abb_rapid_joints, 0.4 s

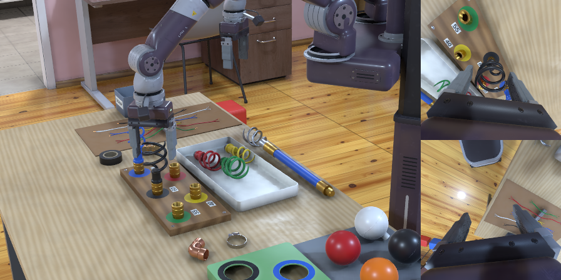R joints -31 30 20 94 0 36 31, 413 27 178, 0 0 -100, 0 100 0, 94. L joints 56 48 26 58 0 49 -132, 339 610 128, -1 -1 -100, 97 24 -1, 77. Torso joints 763. Camera -513 1854 803, 45 -80 -40, -88 -47 -4
T_ROB_R: MoveAbsJ [-31.3,30.2,19.5,94.0,0.0,36.2,31.2], vmax, fine, tool0;
T_ROB_R: g_MoveTo 94.0;
T_ROB_L: MoveAbsJ [56.4,47.6,25.6,58.4,-0.2,49.0,-132.3], vmax, fine, tool0;
T_ROB_L: g_MoveTo 77.1;
Set_torso [763.3];

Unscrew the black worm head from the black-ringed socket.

T_ROB_R: MoveAbsJ [-31.3,30.3,19.6,94.0,0.0,36.2,31.2], vmax, fine, tool0;
T_ROB_L: MoveAbsJ [56.5,50.3,25.9,58.1,-0.1,45.8,-165.0], vmax, fine, tool0;
